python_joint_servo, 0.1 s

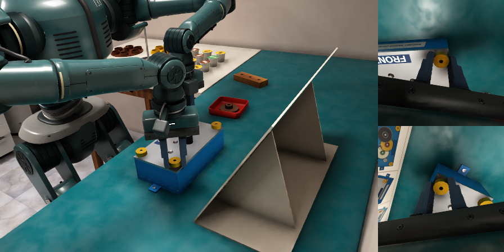R joints 93 30 -101 100 -89 80 120, 448 -98 84, -1 0 -100, -78 -63 1, 26. L joints 94 35 -103 122 -93 79 -110, 350 95 84, 0 0 -100, 29 96 0, 26. Torso joints 410. Base. Camera 806 -548 487, -50 72 -49, 84 54 -7
right.servo_j([1.619, 0.525, -1.770, 1.741, -1.547, 1.392, 2.100])
right.gripper.move(0.026)
left.servo_j([1.636, 0.602, -1.792, 2.127, -1.627, 1.387, -1.913])
left.gripper.move(0.026)
torso.move(0.410)
base.move(0.000, 0.000, 0.000)

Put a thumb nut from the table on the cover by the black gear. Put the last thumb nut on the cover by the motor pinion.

right.servo_j([1.616, 0.522, -1.773, 1.742, -1.555, 1.391, 2.584])
right.gripper.move(0.018)
left.servo_j([1.632, 0.605, -1.797, 2.128, -1.633, 1.381, -2.397])
left.gripper.move(0.019)
